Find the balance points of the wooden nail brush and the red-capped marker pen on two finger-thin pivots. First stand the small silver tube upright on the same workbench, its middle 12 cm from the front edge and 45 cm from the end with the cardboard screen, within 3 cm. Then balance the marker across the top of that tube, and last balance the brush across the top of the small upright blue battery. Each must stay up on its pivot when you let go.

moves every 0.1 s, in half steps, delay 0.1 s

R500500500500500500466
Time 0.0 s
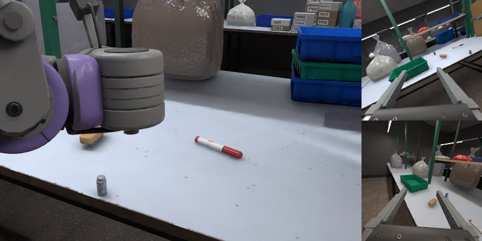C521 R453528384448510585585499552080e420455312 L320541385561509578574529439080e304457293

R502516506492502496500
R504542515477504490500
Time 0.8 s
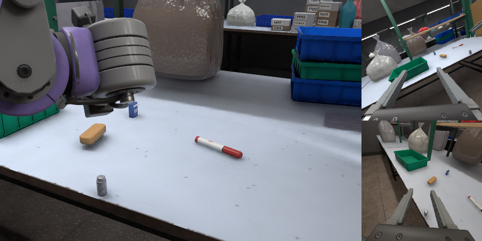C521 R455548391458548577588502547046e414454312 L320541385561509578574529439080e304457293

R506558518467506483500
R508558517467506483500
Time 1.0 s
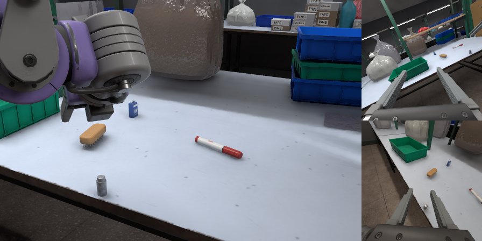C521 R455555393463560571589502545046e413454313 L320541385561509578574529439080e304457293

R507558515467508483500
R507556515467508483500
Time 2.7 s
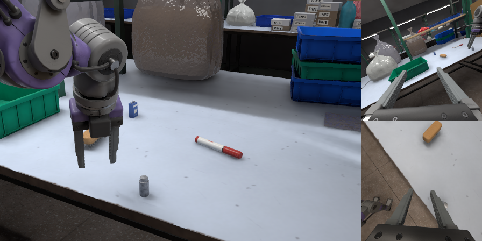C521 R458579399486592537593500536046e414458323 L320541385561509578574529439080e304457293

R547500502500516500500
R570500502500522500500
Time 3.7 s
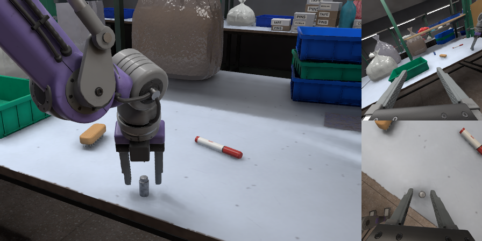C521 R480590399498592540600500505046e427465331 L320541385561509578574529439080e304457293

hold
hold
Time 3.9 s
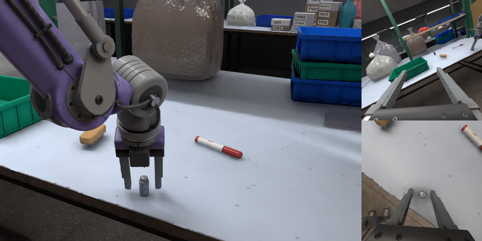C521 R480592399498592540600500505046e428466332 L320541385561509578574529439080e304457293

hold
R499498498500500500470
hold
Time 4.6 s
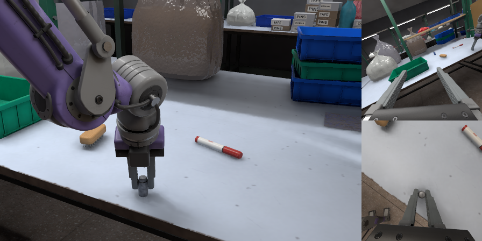C521 R480592398498592540600500505018e428466332 L320541385561509578574529439080e304457293

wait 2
R501488502
R500468503
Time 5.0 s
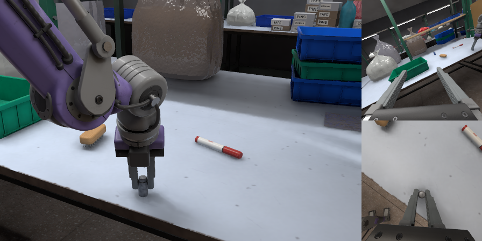C521 R480592398498592540600500505018e428466332 L320541385561509578574529439080e304457293

R500456520
R502456549
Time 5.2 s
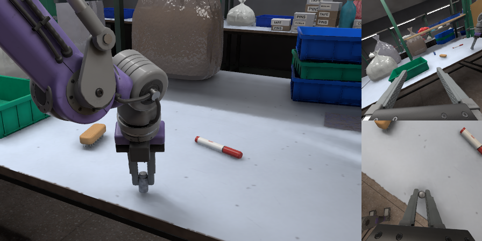C521 R480588399498592539600500505018e426464330 L320541385561509578574529439080e304457293

R505474569
R505502575
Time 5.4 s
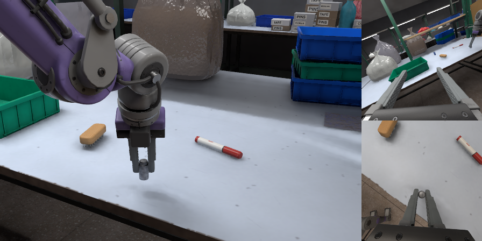C521 R480583404498592539600500505018e424464330 L320541385561509578574529439080e304457293

R505524559
R503538533
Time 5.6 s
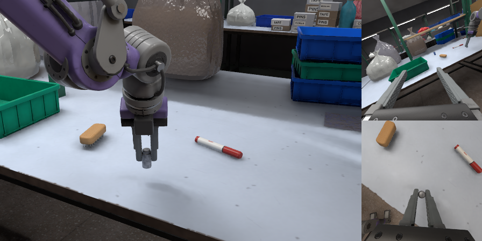C521 R481583412498592539600500505018e426466333 L320541385561509578574529439080e304457293

R501538514
R498530504
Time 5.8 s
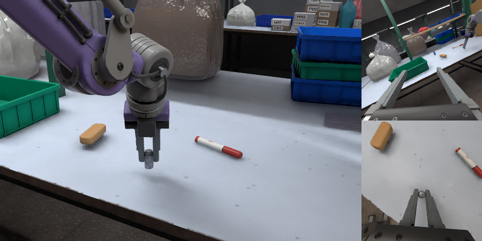C521 R481587416498592539600500505018e428469337 L320542385561509578574529439080e304457293

R500518500
R502508499
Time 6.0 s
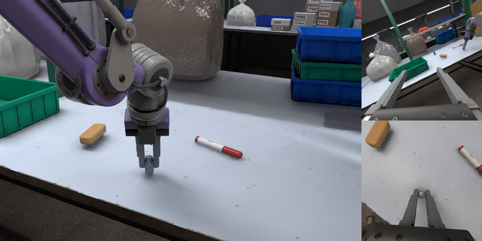C521 R481591417498592540600500505018e429471338 L320541385561509578574529439080e304457293

hold
hold
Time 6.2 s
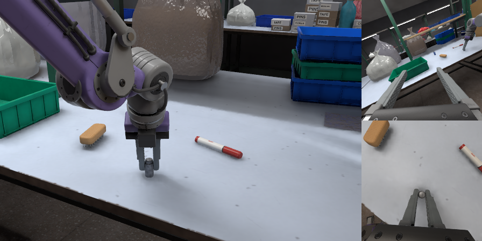C521 R481592417498592540600500505018e430471339 L320541385561509578574529439080e304457293

R500502500500500500534
hold
hold
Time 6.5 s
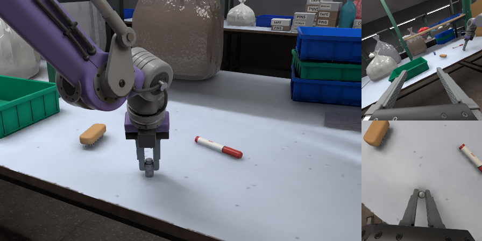C521 R481592417498592540600500505018e430471339 L320541385561509578574529439080e304457293

hold
hold
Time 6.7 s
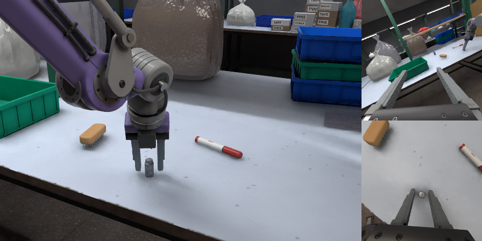C521 R481592417498592540600500505042e430471339 L320541385561509578574529439080e304457293

hold
R500486500
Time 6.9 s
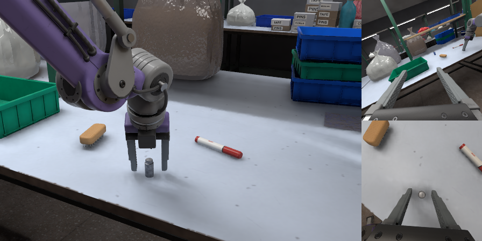C521 R481592417498592540600500505052e430471339 L320541385561509578574529439080e304457293

R500462500
R510442507500498500500
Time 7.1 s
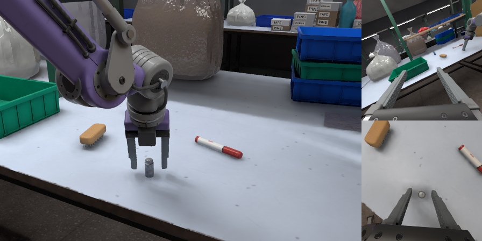C521 R481590417498592540600500505052e429471338 L320541385561509578574529439080e304457293

R525428519502492499500
R546438537503490500500
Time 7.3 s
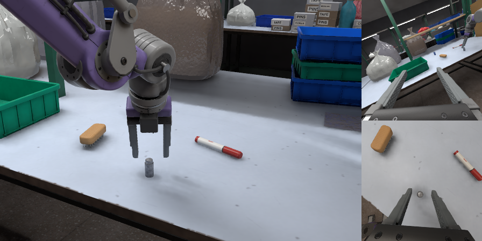C521 R483582418497592540600500507052e427468336 L320541385561509578574529439080e304457293

R569468553504488502500
R584492564504486502500
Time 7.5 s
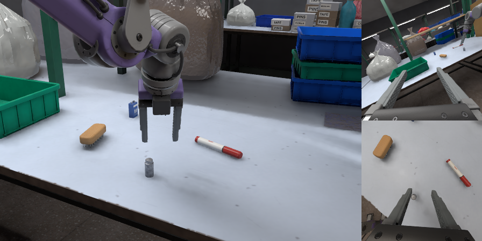C521 R489576422495591540599500511052e428468335 L320541385561509578574529439080e304457293

R587500567503486500500
R586502565504488499500
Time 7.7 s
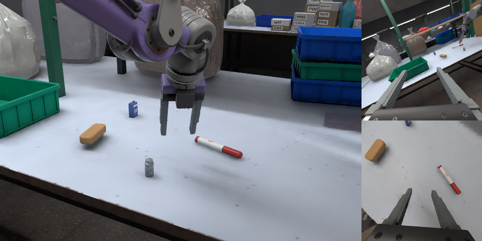C521 R499576430492591541599501517052e435474339 L320541385561509578574529439080e304457293

R582502563504488499500
R574506557504490499500
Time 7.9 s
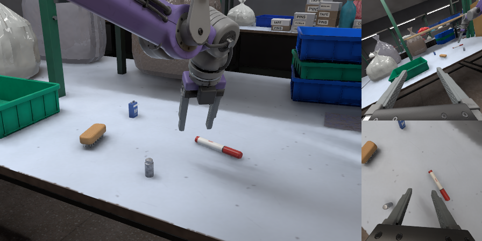C521 R508576437490590542598501522052e442482343 L320541385561509578574529439080e304457293

R565516548503490500500
R545524536503492500500
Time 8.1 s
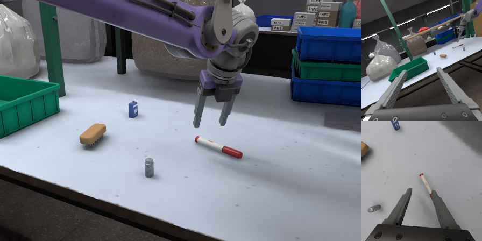C521 R516577442488590542597500526052e449492347 L320541385561509578574529439080e304457293

R523534520
R508528507502498499500
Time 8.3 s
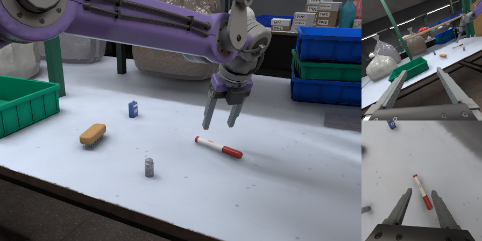C521 R521580446487590542596501528052e454503349 L320541385561509578574529439080e304457293

R501514502502498499500
hold
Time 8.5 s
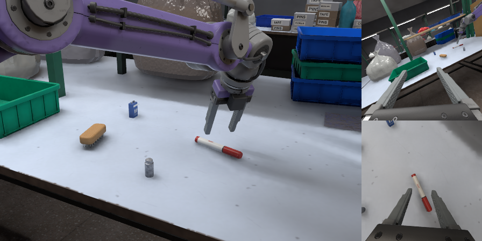C521 R521583446487590542596500529052e455506350 L320541385561509578574529439080e304457293

hold
hold
R500518500
